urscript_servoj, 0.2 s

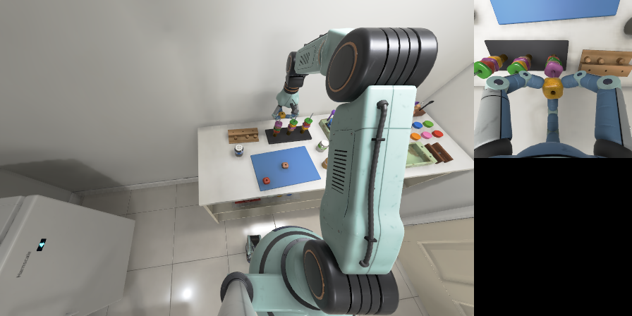R joints 0 41 80 0 55 -68, 589 0 164, 0 0 -100, 37 93 0, 30, tips 0 -24 132, 21 10 132, -19 11 133. Torso joints 317. Base. Camera 35 211 731, 49 0 -87, 1 -100 0
servoj([0.0003, 0.7079, 1.3971, -0.0015, 0.9536, -1.1910])
rq_move(201)
set_thumb([0.000, -0.024, 0.132])
set_index([0.021, 0.010, 0.132])
set_middle([-0.019, 0.011, 0.133])
set_torso([0.317])
set_base([0.000, 0.000, 0.0000])

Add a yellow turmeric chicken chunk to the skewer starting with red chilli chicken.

servoj([0.0002, 0.7255, 1.4038, -0.0016, 0.9282, -1.1908])
rq_move(229)
set_thumb([0.000, -0.021, 0.131])
set_index([0.017, 0.008, 0.130])
set_middle([-0.016, 0.010, 0.132])
